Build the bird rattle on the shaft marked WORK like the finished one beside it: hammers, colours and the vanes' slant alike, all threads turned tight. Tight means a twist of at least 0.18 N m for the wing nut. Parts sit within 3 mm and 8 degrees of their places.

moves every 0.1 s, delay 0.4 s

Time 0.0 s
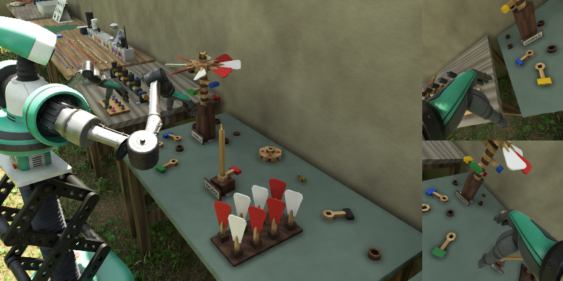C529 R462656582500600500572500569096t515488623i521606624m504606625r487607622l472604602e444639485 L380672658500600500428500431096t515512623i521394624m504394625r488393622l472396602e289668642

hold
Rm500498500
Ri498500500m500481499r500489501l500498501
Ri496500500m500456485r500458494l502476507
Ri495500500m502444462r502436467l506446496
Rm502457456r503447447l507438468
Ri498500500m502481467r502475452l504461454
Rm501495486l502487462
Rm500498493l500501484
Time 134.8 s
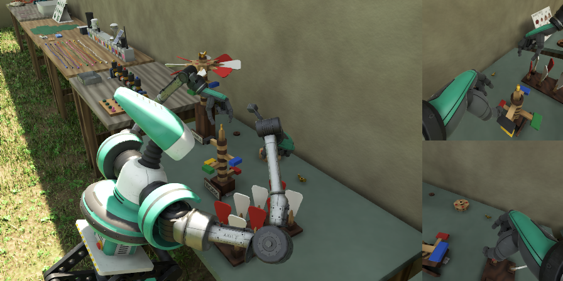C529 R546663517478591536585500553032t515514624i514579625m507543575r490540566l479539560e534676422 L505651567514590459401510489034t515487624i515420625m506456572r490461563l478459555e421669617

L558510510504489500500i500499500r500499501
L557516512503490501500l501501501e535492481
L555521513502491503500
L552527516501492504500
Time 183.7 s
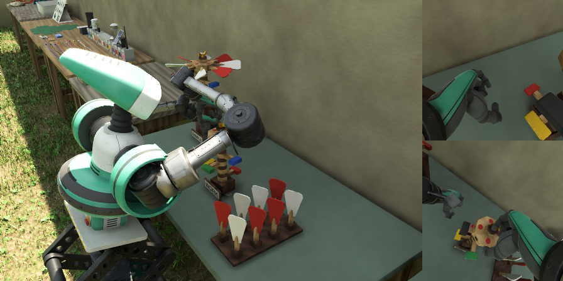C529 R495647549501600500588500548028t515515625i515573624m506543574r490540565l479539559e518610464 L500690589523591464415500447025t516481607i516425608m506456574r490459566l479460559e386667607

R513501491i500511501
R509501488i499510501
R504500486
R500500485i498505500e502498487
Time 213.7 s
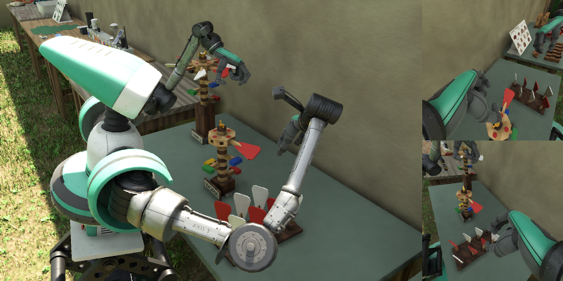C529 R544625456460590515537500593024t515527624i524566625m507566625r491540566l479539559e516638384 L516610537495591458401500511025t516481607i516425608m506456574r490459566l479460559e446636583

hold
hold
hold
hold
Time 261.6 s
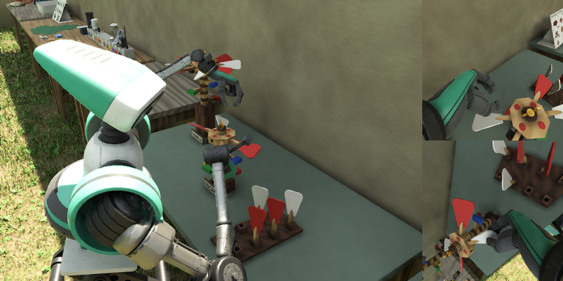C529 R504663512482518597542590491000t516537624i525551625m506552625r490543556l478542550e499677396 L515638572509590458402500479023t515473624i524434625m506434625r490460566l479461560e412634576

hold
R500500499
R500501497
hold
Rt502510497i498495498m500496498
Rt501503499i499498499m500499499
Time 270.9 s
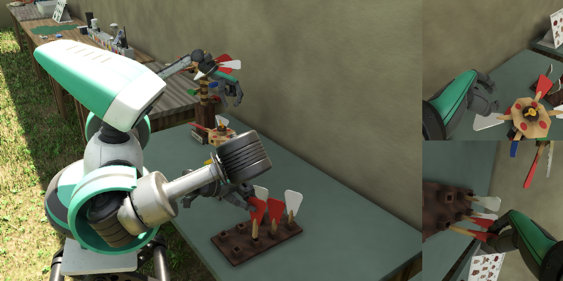C529 R527679469576552462546497589000t515537624i524551625m507552625r490542556l478541551e513600408 L515639572509590458402500479023t515473624i524434625m506434625r490460566l479461560e412634576

R480455500516520517500
R475467501517521518500
R472476502517522518500
R471484503516522518500e495491504
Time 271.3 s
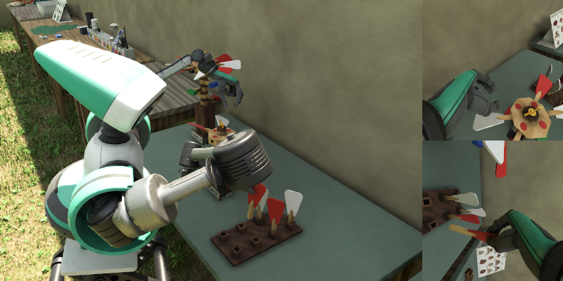C529 R524661467563567460560491579000t515537624i524551625m507552625r489542556l478542551e511595397 L515638571509590458402501479023t515473624i524434625m506434625r490460566l479461560e412635576

R471489505515522518500e494489505
R471493506515523518500
R472496507515523518500
R473499508515523518500
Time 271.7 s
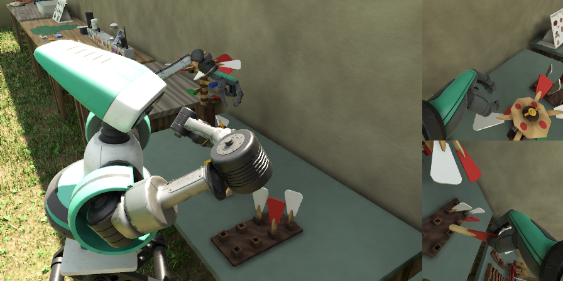C529 R512648469531589466583492555000t515537624i524551625m507552625r489542556l478542551e510593393 L515638572509590458402500479023t515473624i524434625m506434625r490460566l479461560e412635576

R473501508515523518500
R474503509515524517500
R475505510515524517500
R475507512514524517500
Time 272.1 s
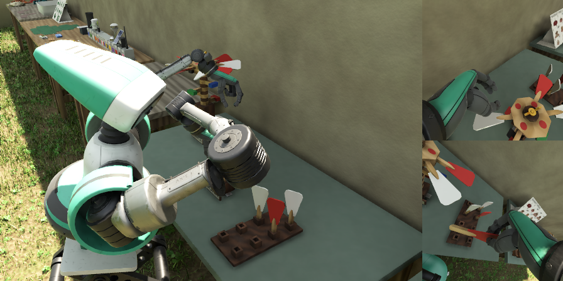C529 R497646473494599487598508520000t515537624i524551625m507552625r489542556l478542551e510593395 L515638572509590458402500479023t515473624i524434625m506434625r490460566l479461560e412634576

R476507514514524517500
R477509515515524516500
R478510517515525516500e503509504
R480511520514525515500
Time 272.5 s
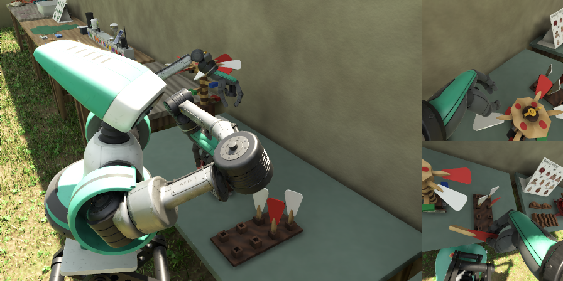C529 R487648478473595512596528493000t515537624i524551625m507552625r489542556l478542551e512596396 L515638572509590458402501479023t515473624i524434625m506434625r490460566l479461560e412634576

R481513523514525515500
R483514527515526514500
R487514531515526513500
R492515539515526512500
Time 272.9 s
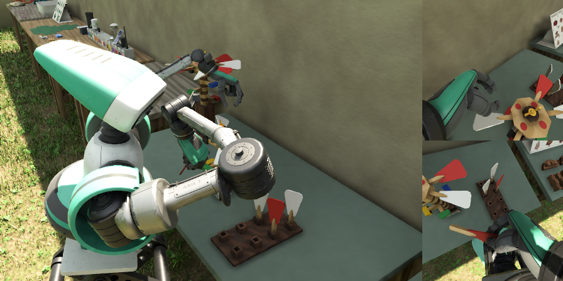C529 R477652487463582544580553470000t515537624i524551625m507552625r489542556l478542551e513600398 L515638572509590458402501479023t515473624i524434625m506434625r490460566l479461560e412634576

R496515544515525511500
R500513540512520508500
R503509531508513505500
R503504517504507502500
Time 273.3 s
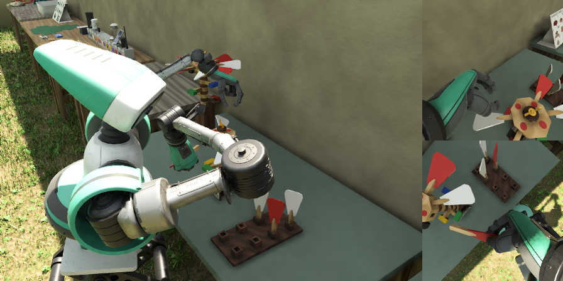C529 R471657500472562573553574459000t515537624i524551625m507552625r489542556l478542551e515605404 L515638572509590458402500479023t515473624i524434625m506434625r490460566l479461560e412634576

R502501505
hold
hold
hold
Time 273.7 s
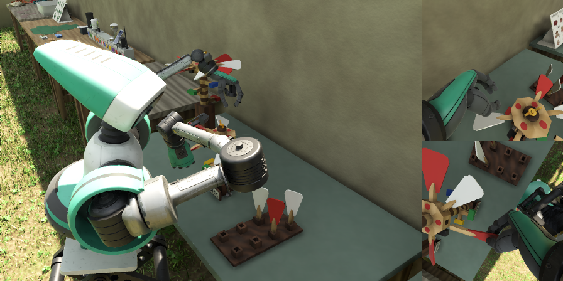C529 R472662516487547587535585459000t515537624i524551625m507552625r489542556l478542551e514609416 L515638572509590458402500479023t515473624i524434625m506434625r490460566l479461560e412634576

hold
R501500500501500500500
R503501500501500501500
R505501500
R505501501500499501500
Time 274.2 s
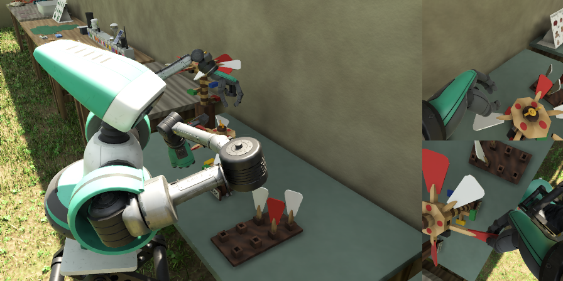C529 R472662517488547587534585459000t515537624i524551625m507552625r489542556l478542551e513610417 L515638572509590458402500479023t515473624i524434625m506434625r490460566l479461560e412634576

R505502502501499501500
R505501502501500501500
R504500502
R504500503
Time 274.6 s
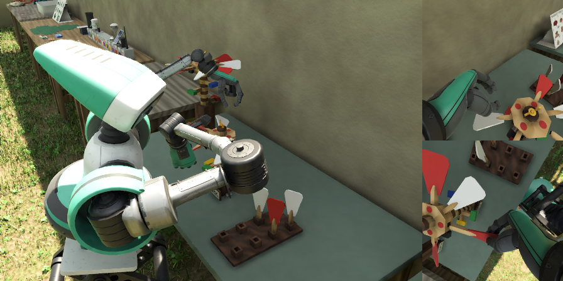C529 R473662517487546588534585460000t515537624i524551625m507552625r489542556l478542551e514611416 L515638572509590458402501479023t515473624i524434625m506434625r490460566l479461560e412634576

R504500504
R503500504
R503500503
R504500503
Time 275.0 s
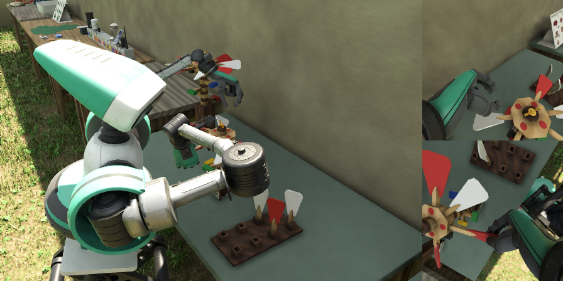C529 R475663518486545588533586461000t515537624i524551625m507552625r489542556l478542551e515612415 L515638572509590458402500479023t515473624i524434625m506434625r490460566l479461560e412634576

R504499503
R503499504
R503499504
R504500504
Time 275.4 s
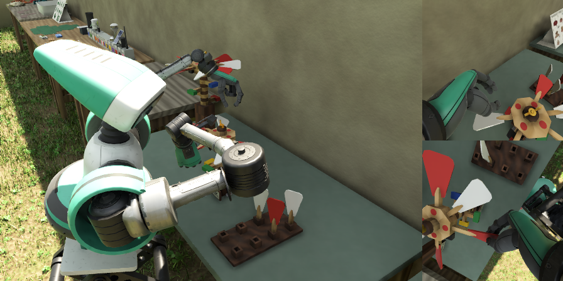C529 R477663519486545588533586461000t515537624i524551625m507552625r489542556l478542551e515612415 L515638572509590458402500479023t515473624i524434625m506434625r490460566l479461560e412634576

R504500503
R504500503
R503499504
R503499504
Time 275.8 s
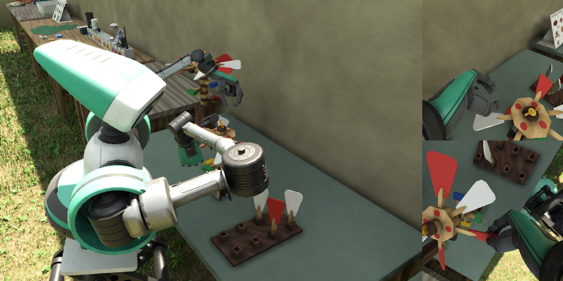C529 R479663521486545588533586461000t515537624i524551625m507552625r489542556l478542551e514613416 L515638572509590458402501479023t515473624i524434625m506434625r490460566l479461560e412634576

R503499503
R504500503t502514495i498494498r500501500
R505500504
R505500504
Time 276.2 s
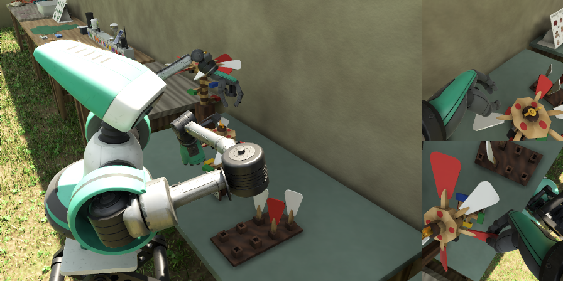C529 R480663523486545588533586461000t515537624i524551625m507552625r489542556l478542551e514613416 L515638572509590458402500479023t515473624i524434625m506434625r490460566l479461560e412634576

R500500500
R499500499
hold
hold
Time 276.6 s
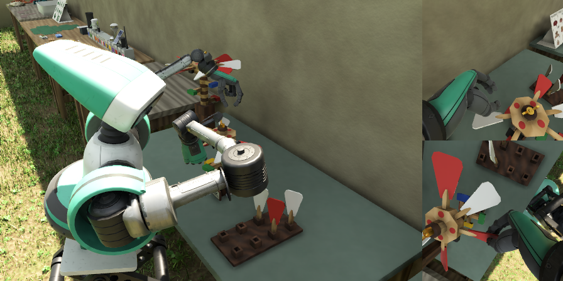C529 R482663524486545588533586461000t514537624i524551626m507552625r490543556l478542551e514614417 L514638571509590458402501479023t515473624i524434625m506434625r490460566l479461560e412634576

hold
hold
hold
R500500499 Lt500501500i500499500m500498500
R499500499 L500499498500499499500
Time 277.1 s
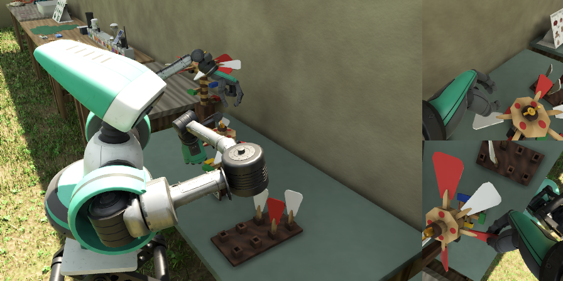C529 R481663524486545588533586461000t514538624i524552626m507552625r490543556l478542551e514613417 L515638572509590458402500479023t515473624i524434625m506434625r490460566l479461560e412634576

R499500499 L502495490502492495500
Rt503510497i499495499m499495498 L505491483503484489500
Rt501504499i500498499m500498499 L513490486505480483500
R501499498t500499500i500501500m500501500 L522490494506479478500
R506494490t500499500i500502500 L531491495508483474500
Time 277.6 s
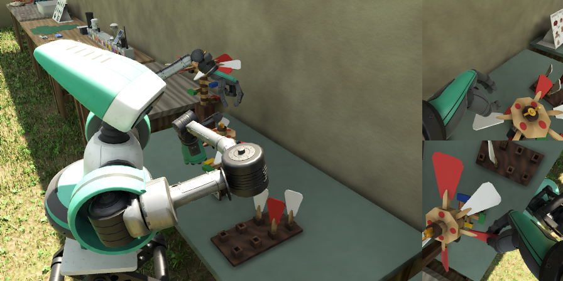C529 R481663523486545588533586461000t514538624i524552626m507552625r490543556l478542551e514613417 L515638571511590459403502477025t515473624i524433625m506433625r490460566l479461560e411637576

R510489481500500501500t500499500i501506501m500502500 L537491490510489472500
R512485475501500503500t500499500i500505500m500503500 L539488476512498472500
R512482473502500506500t500495499i501510499m500508499r500499501l500499501 L537485462512506473500
R510479473505501515500t500490500i500515500m500513500r500500503 L532485453511513475500e512493504
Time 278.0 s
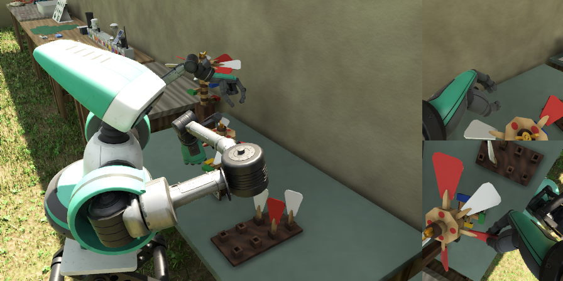C529 R481662523486545588533586461002t514535625i524551626m507552626r490543556l478542551e515613414 L523634567546585473417529452026t515473624i524433625m507432625r490460566l479461560e409648573

R506477475508502524500t501492500i500512500m499511500r500499505l500499504 L528485449511518478500e517493505
R503473479510502529500t501497500i500508499r501497505l501499504 L524486446510521482500e523498504
R501471484511503530500r500498506l501499506 L520487446509523484500
R500471489510503527500t500501500i500501499 L515490450509522487500
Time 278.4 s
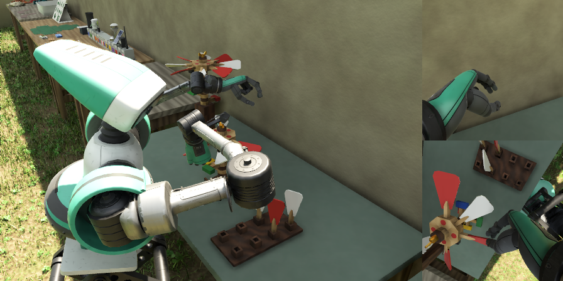C529 R486657513484543589529588462006t514534624i524554627m507556625r490543556l478541551e517613404 L538629558573566484435562456026t515473624i524433625m507432625r490460566l479461560e411648574

R500474492510503524500r500501503l501499504 L511493454508521489500
R502475494510504521500r500500502l500500502 L508494458507520491500
R503477495509504519500 L505496464507519493500
R504479495508504517500l500500501 L503498469506517495500
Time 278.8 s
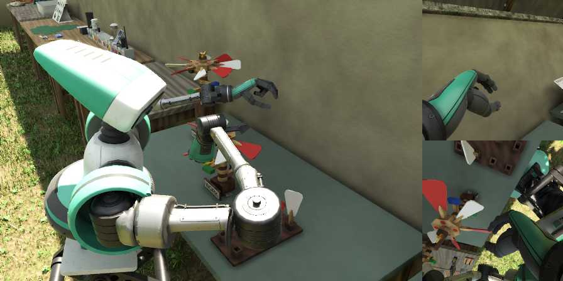C529 R487645504475521595491597476024t515527624i524566625m506567625r490540562l478540555e518624385 L548621534583547468447583484026t515473624i524433625m507432625r490460566l479461560e420647575

R505479495508504517500 L502499470506517495500
R509475494509505521500 L501501463508521495500e527485498
R514470492511507525500 L499504456510526495500e534488495
R519468491513509527500 L496510453512529496500e537488492
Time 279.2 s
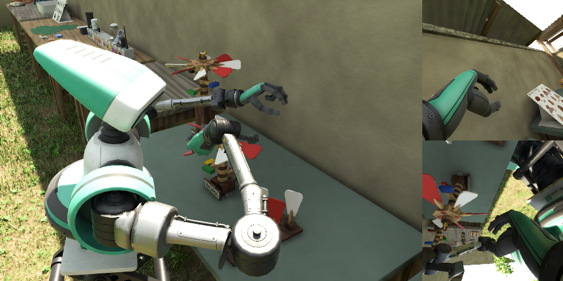C529 R487633502477500597460591491024t515527624i524567625m506567625r490541565l478539559e516633378 L550619514576540449458590508026t515473624i524433625m507432625r490460566l479461560e430642576

R522468490513511527500 L493512455514529497500
R524469488513511527500 L490515460515529498500
R525471487512511527500 L489519466516529499500
R529473487512512528500 L489523472517528501500
